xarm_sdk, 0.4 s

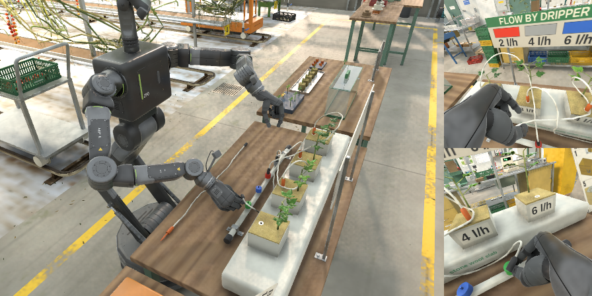R 580 -173 64, 44 58 -68, 78 -63 -4, 0, tips 14 42 123, 17 52 125, 7 44 69, -10 41 61, -21 40 56. L 590 87 262, 24 -40 -88, -85 -52 0, 11, tips 15 -28 125, 15 -65 126, 6 -44 74, -10 -41 66, -21 -39 60. Base. Camera 953 -1013 917, -40 73 -56, 88 47 -1
right.set_servo_cartesian([579.6, -173.1, 64.3, -177.0, -46.8, 48.8])
right.set_gripper_position(0)
right.move_thumb(14.2, 41.6, 123.5)
right.move_index(17.4, 51.6, 125.3)
right.move_middle(6.5, 43.6, 68.9)
right.move_ring(-10.0, 41.1, 61.5)
right.move_little(-21.1, 40.1, 55.7)
left.set_servo_cartesian([590.4, 87.2, 262.3, 180.0, -28.0, -58.7])
left.set_gripper_position(99)
left.move_thumb(15.0, -28.3, 124.5)
left.move_index(15.3, -65.0, 125.7)
left.move_middle(6.4, -44.1, 73.7)
left.move_ring(-10.1, -40.6, 65.9)
left.move_little(-21.1, -38.7, 60.1)
base.move(0.0, 0.0, 0.0)

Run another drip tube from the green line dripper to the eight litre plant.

right.set_servo_cartesian([559.8, -190.4, 77.3, -176.9, -46.9, 48.8])
right.set_gripper_position(87)
right.move_thumb(15.2, 29.4, 124.5)
right.move_index(15.1, 64.4, 125.3)
right.move_middle(6.5, 43.6, 73.5)
right.move_ring(-10.0, 41.1, 63.7)
right.move_little(-21.1, 38.9, 59.1)
left.set_servo_cartesian([590.3, 87.0, 262.7, 180.0, -28.0, -58.7])
left.set_gripper_position(101)
left.move_thumb(15.2, -28.6, 124.5)
left.move_index(15.2, -65.0, 125.5)
left.move_middle(6.4, -44.0, 73.7)
left.move_ring(-10.2, -40.7, 66.0)
left.move_little(-20.8, -38.7, 60.0)
